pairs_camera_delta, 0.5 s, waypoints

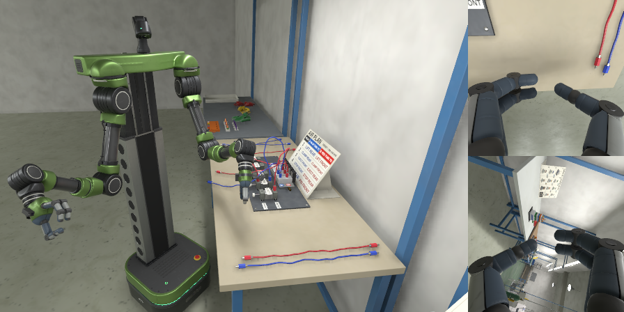R -521 214 813, 87 34 -36, 32 -94 -11, 24, tips 0 -21 130, 12 20 130, -12 20 131. L 47 199 1163, -1 94 35, 0 35 -94, 23, tips 0 21 129, 12 -20 131, -12 -20 131. Base. Camera 804, 0 -91 -40

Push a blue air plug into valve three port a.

R: position x=-1 y=-1 z=+0 rotation rx=+0.0 ry=+0.0 rz=-0.1 grip=+1 thumb thumb_x=+0 thumb_y=+0 thumb_z=-1 index index_x=+0 index_y=+0 index_z=+0 middle middle_x=+0 middle_y=+0 middle_z=+0 | L: position x=-4 y=+32 z=-48 rotation rx=+4.7 ry=-7.5 rz=+0.7 thumb thumb_x=+0 thumb_y=+0 thumb_z=+0 index index_x=+0 index_y=+0 index_z=+0 middle middle_x=+0 middle_y=+0 middle_z=+0 | base forward=+0 left=+0 turn_left=+0.0
